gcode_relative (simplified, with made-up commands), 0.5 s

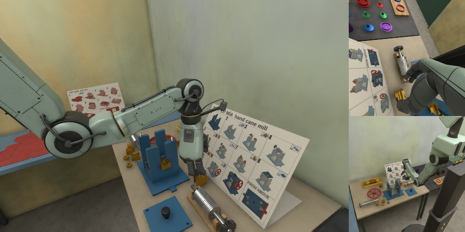R 601 -101 153, 46 24 -86, -73 -46 -51, 64, tips 19 15 148, 30 98 150, 8 98 150, -13 48 79. Base. Camera 261 -510 553, 47 79 -38, 83 -54 -10

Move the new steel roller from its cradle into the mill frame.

G91 G1 X-34.3 Y-51.1 Z-22.9 A-0.2 B5.3 C-20.9 S63.9
